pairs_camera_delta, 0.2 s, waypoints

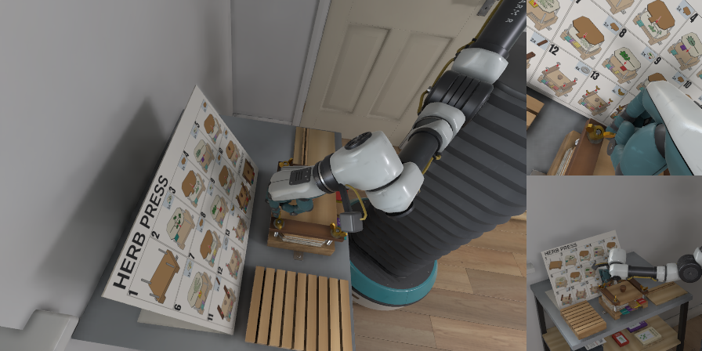R 40 80 551, -9 59 80, -98 -21 4, 0, tips 21 44 80, 15 57 127, 7 44 74, -10 41 66, -22 39 60. Base. Camera 608, 8 -59 -80

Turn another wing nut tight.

position x=+11 y=+6 z=+3 rotation rx=-0.3 ry=+5.4 rz=+5.3 thumb thumb_x=+0 thumb_y=+0 thumb_z=+0 index index_x=+5 index_y=-25 index_z=-9 middle middle_x=+0 middle_y=-1 middle_z=+1 ring ring_x=+0 ring_y=+0 ring_z=+1 little little_x=+0 little_y=+0 little_z=+0 | base forward=+0 left=+0 turn_left=+0.0
